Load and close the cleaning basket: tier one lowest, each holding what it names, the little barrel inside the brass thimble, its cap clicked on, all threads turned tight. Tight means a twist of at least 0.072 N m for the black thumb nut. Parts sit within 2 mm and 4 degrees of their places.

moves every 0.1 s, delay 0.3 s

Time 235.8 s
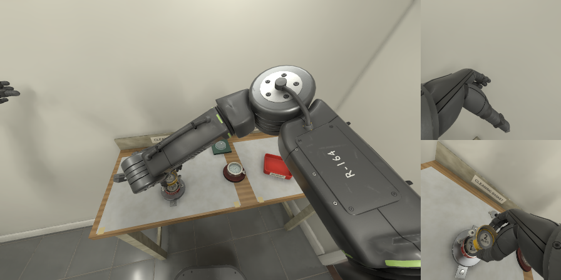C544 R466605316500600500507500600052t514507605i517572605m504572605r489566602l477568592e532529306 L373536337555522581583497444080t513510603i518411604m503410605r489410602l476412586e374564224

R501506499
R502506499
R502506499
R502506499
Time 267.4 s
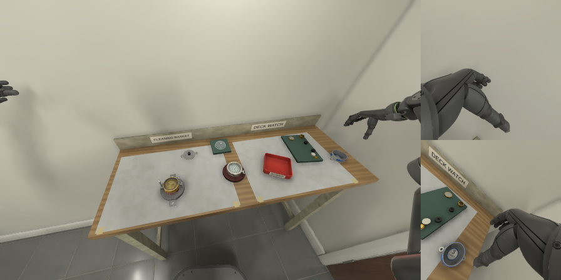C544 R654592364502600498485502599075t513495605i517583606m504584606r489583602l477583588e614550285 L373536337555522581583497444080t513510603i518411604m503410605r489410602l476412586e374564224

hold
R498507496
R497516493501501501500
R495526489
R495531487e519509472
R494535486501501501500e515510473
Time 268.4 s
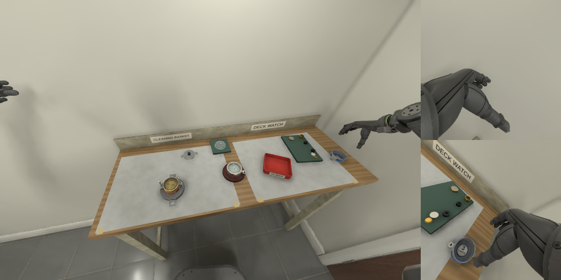C544 R652603360501600499486501599075t513495605i517583606m504584606r489583602l477583588e620553275 L373536337555522581583497444080t513510603i518411604m503410605r489410602l476412586e374564224

R497524493
R498520496
R499519497
R499518498
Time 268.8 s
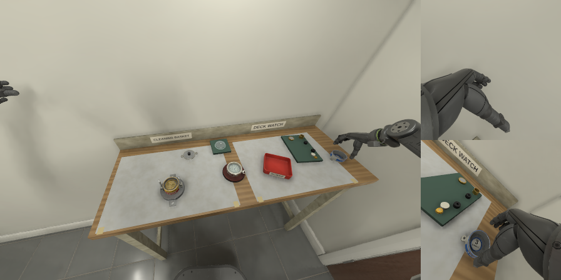C544 R651615357500600500488500599075t513495605i517583606m504584606r489583602l477583588e624557269 L373536337555522581583497444080t513510603i518411604m503410605r489410602l476412586e374564224

R500515499
R500509499
R500504499
hold
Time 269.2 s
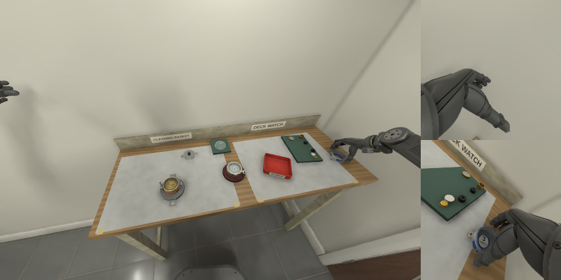C544 R650621356499600500488500599075t513495605i517583606m504584606r489583602l477583588e623560269 L373536337555522581583497444080t513510603i518411604m503410605r489410602l476412586e374564224

hold
hold
hold
R499499499
R498499500
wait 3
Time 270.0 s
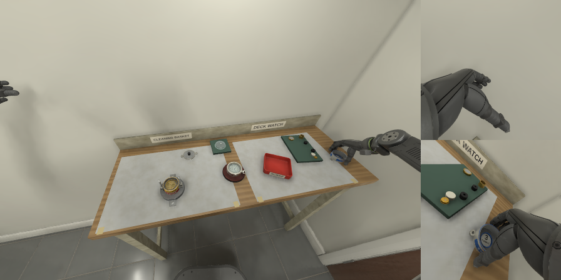C544 R650623356499600500488500599075t513495605i517583606m504584606r489583602l477583588e623561270 L373536337555522581583497444080t513510603i518411604m503410605r489410602l476412586e374564224

Rt500502500i500498500m500498500r500497500l500498501
Rt500508500i500493500m500493500r500491500l500493503
Rt500511500i500489500m500489500r500487500l500490503
Rt500511500i500490500m500489500r500489500l500490502
Rt499500500i500501500m500500499r500497500l500497501
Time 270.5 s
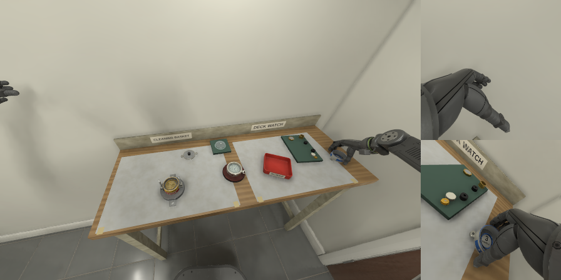C544 R650623356500600500488500599075t513496605i517582606m504583606r489583602l477583589e623561270 L373536337555522581583497444080t513510603i518411604m503410605r489410602l476412586e374564224

Rt500505500i500499500m500499500r500498500l500498500
Rt500512500i500496500m500498500
Rt501516499i500492500m500495500
hold
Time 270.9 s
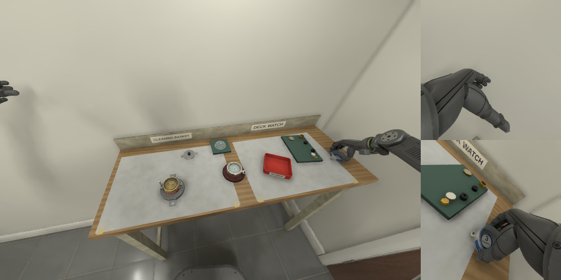C544 R650623356499600500488500599055t513505605i517572606m504573606r489571602l477572592e623561270 L373536337555522581583497444080t513510603i518411604m503410605r489410602l476412586e374564224

Rt500513498i500491499m500494499r500498500l500498500
Rm500493499r500497500
Rl500498500
Rt501514499
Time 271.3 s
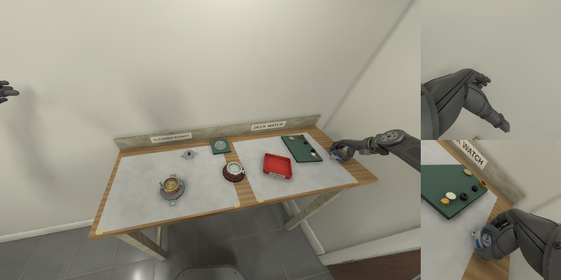C544 R650623356499600500488500599052t513509605i518573606m504574606r489570602l477571592e623561270 L373536337555522581583497444080t513510603i518411604m503410605r489410602l476412586e374564224

hold
hold
R500490499
R499478498501500499500
R497460498502500498500
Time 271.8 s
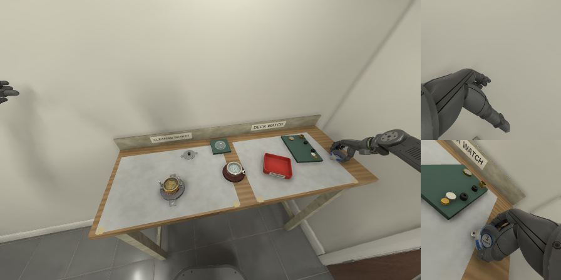C544 R650623356499600500488500599052t513508605i518571605m503573605r489569602l477569592e623561270 L373536337555522581583497444080t513510603i518411604m503410605r489410602l476412586e374564224

R492447496504501497500
R480441493507501495500
R466442490509501494500
R451451487511501494500t499515499
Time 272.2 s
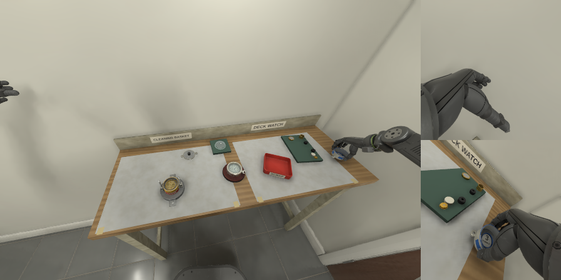C544 R650618356500600501488499599052t513508605i518571605m503573605r489569602l477569592e624558267 L373536337555522581583497444080t513510603i518411604m503410605r489410602l476412586e374564223

R441462485511501494500
R434475484511501495500
R430485484511500496500
R428493483511500498500
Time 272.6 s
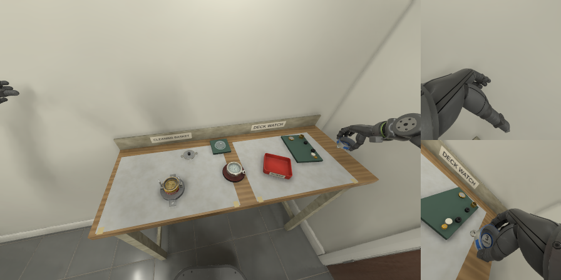C544 R641599354507599509489491599052t513508605i518571605m503573605r489569602l477569592e629553254 L373536337555522581583497444080t513510603i518411604m503410605r489410602l476412586e374564224

R427497483510500499500
R428499483508500502500
R428500483506500503500
R429500484504501505500
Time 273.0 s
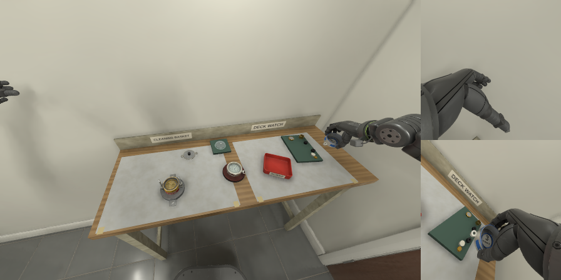C544 R619592350513597522490479597052t512508605i518571605m503573605r489569602l477569592e631552244 L373536337555522581583497444080t513510603i518411604m503410605r489410602l476412586e374564224

R429501484502501506500
R430500484501501507500
R430500484500500507500e493500536 Le500501500
R430499484499500507500e490500542
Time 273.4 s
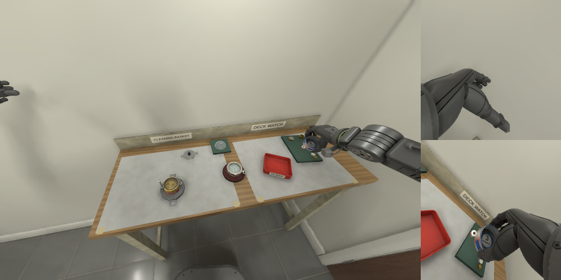C544 R595592344512595530491471595052t512508605i518571605m503573605r489569602l477569592e631552244 L373536337555522581583497445080t513510603i518411604m503410605r489410602l476412586e374564224

R430499484499500506500e486498550
R430500484499500506500e481500555
R431500484499500507500e475499558
R432499485499500507500
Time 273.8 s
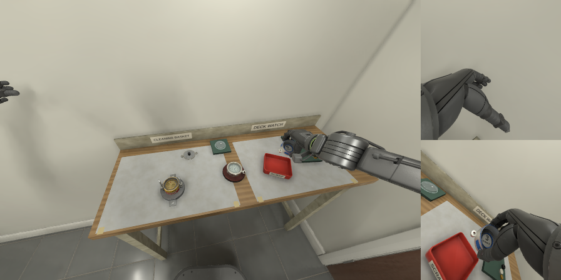C544 R571592339505595531494470595052t512508605i518571605m503573605r489569602l477569592e629553255 L373536337555522581583497445080t513510603i518411604m503410605r489410602l476412586e374564224

R432499485499500507500e460484563 Le500499500
R431499484498500507500t501515498i499493500r501498500e447456565
R431499484498500506500e434433562
R433498485496501505500e423428553
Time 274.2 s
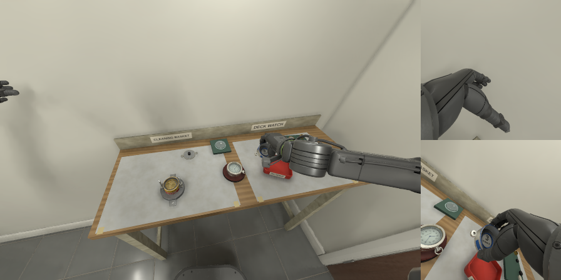C544 R548592334498596530497470595052t512508605i518571605m503573605r489569602l477569592e622552274 L373536337555522581583497445080t513510603i518411604m503410605r489410602l476412586e374564224

R433499485493501504500e417438542
R432499485491501502500e413447532
R431501485489501501500e409453521
R430502485489501499500e407456510
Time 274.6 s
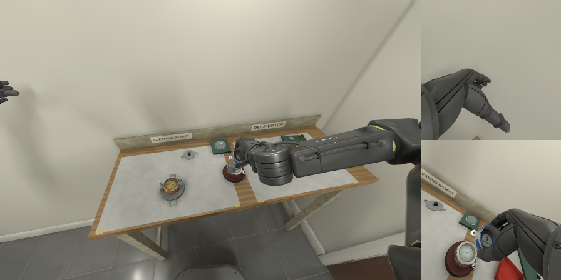C544 R524592329491596527499473596052t513508604i517571605m503573605r490569602l477569592e602536295 L373536337555522581583497445080t513510603i518411604m503410605r489410602l476412586e374564224

R430505485489501498500e410468503
R430507485490501497500e418491504
R431511485490501496500e427510506
R434514485491500495500e437531510
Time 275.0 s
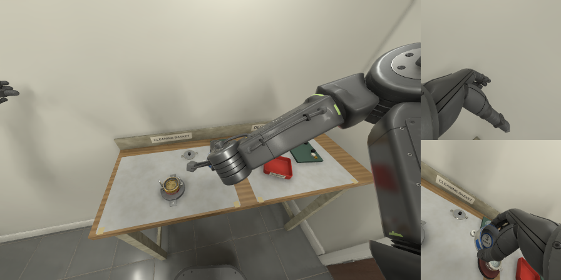C544 R501593325491598516501484599052t513508604i517571605m503573605r490569602l477569592e572519303 L373536337555522581583497445080t513510603i518411604m503410605r489410602l476412586e374564224

R440517487493500495500e443539509
R453516489495500497500e455536506
R467513492497500498500
R482508495
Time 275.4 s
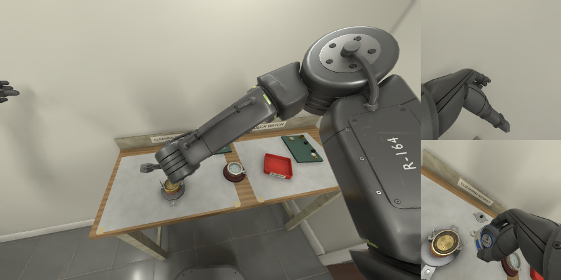C544 R478596320496600505502495600052t513508604i517571605m503573605r490569602l477569592e547518305 L373536337555522581583497445080t513510603i518411604m503410605r489410602l476412586e374564224

R493503497
hold
hold
hold
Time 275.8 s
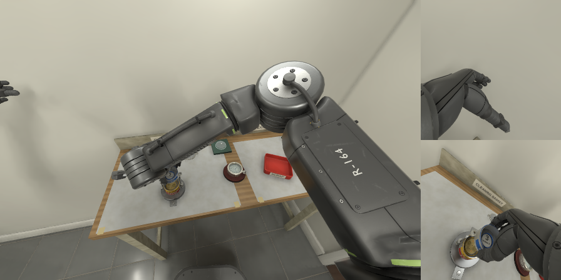C544 R465601317500600500502500600052t513508604i517571605m503573605r490569602l477569592e534528306 L373536337555522581583497445080t513510603i518411604m503410605r489410602l476412586e375564224

hold
hold
hold
hold
R502500498
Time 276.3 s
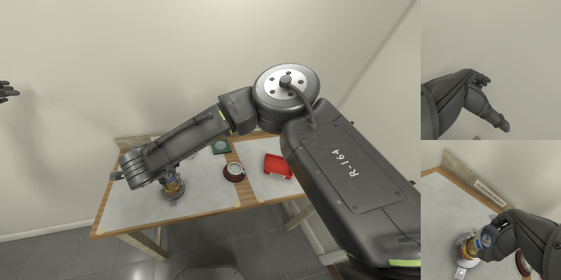C544 R464601317500600500502500600052t513508604i517571605m503573605r490569602l477569592e533528306 L373536337555522581583497444080t513510603i518411604m503410605r489410602l476412586e374564224

R503500498
hold
Rt499515499m501495500
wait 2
R501500499
R500502499
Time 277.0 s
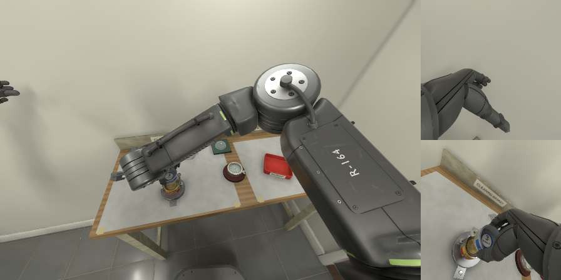C544 R465601316500600500502500600052t513508604i517571605m503573605r490569602l477569592e534528306 L373536337555522581583497444080t513510603i518411604m503410605r489410602l476412586e374564224

R500504498500499500500
R500505498
R501506498
R501506499
